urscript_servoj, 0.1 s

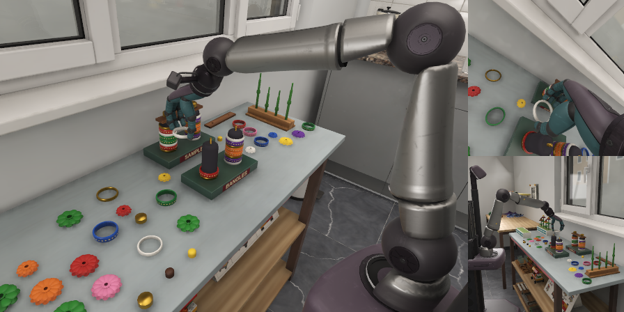R joints -6 20 23 86 -22 40 22, 586 221 175, 1 0 -100, 97 25 1, 51, tips 15 12 125, 21 78 126, 4 79 126, -12 73 122, -28 75 109. Torso joints 467. Base. Camera -56 505 536, 69 -49 -53, -54 -84 8
servoj([-0.1015, 0.3552, 0.3940, 1.4979, -0.3799, 0.6939, 0.3869])
rq_move(120)
set_thumb([0.015, 0.012, 0.125])
set_index([0.021, 0.078, 0.126])
set_middle([0.004, 0.079, 0.126])
set_ring([-0.012, 0.073, 0.122])
set_little([-0.028, 0.075, 0.109])
set_torso([0.467])
set_base([0.000, 0.000, 0.0000])

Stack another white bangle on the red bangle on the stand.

servoj([0.0443, 0.2318, 0.4288, 1.6295, -0.2436, 0.6653, 0.2263])
rq_move(159)
set_thumb([0.015, 0.017, 0.125])
set_index([0.021, 0.077, 0.125])
set_middle([0.004, 0.076, 0.125])
